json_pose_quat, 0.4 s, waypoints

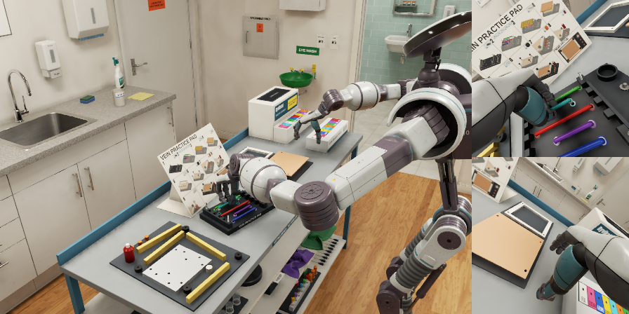R 632 -272 131, 0 0 -100, 100 -1 0, 100, tips 22 -2 153, 30 119 155, 6 119 154. L 729 354 64, -1 0 -100, -97 25 1, 4, tips 21 -45 153, 33 -69 155, 9 -70 154. Base. Camera -117 1633 1023, 48 -76 -44, -85 -52 -3
{"right": {"position": [0.632, -0.272, 0.131], "rotation": [0.000, -0.710, -0.704, 0.002], "gripper": 0.100, "thumb": [0.022, -0.002, 0.153], "index": [0.030, 0.119, 0.155], "middle": [0.006, 0.119, 0.154]}, "left": {"position": [0.729, 0.354, 0.064], "rotation": [0.004, 0.613, -0.790, -0.006], "gripper": 0.004, "thumb": [0.021, -0.045, 0.153], "index": [0.033, -0.069, 0.155], "middle": [0.009, -0.070, 0.154]}, "base": [0.000, 0.000, 0.000]}

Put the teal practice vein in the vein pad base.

{"right": {"middle": [0.006, 0.118, 0.154]}, "left": {"position": [0.730, 0.354, 0.056], "rotation": [0.017, 0.613, -0.790, -0.019], "gripper": 0.000, "thumb": [0.023, -0.056, 0.149], "index": [0.032, -0.063, 0.153], "middle": [0.009, -0.064, 0.152]}}
